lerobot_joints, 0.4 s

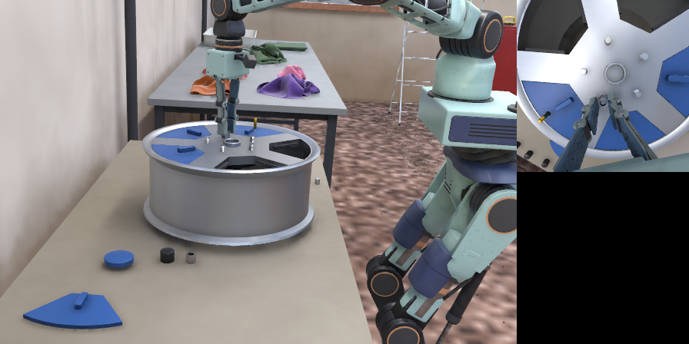R joints -45 70 -74 90 69 75 172, 578 24 212, -1 0 -100, 53 85 -1, 19. Torso joints 385. Base. Camera 432 1375 567, 4 -94 -33, -100 -6 5
{"j1.pos": -44.6, "j2.pos": 70.4, "j3.pos": -73.8, "j4.pos": 89.8, "j5.pos": 69.2, "j6.pos": 75.1, "j7.pos": 172.2, "grip.pos": 14, "t1.pos": 385.1, "forward.pos": 0.0, "left.pos": 0.0, "turn_left.pos": 0.0}

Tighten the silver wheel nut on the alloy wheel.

{"j1.pos": -43.8, "j2.pos": 68.0, "j3.pos": -70.9, "j4.pos": 90.2, "j5.pos": 66.4, "j6.pos": 71.9, "j7.pos": 138.7, "grip.pos": 22, "t1.pos": 386.2, "forward.pos": 0.0, "left.pos": 0.0, "turn_left.pos": 0.0}
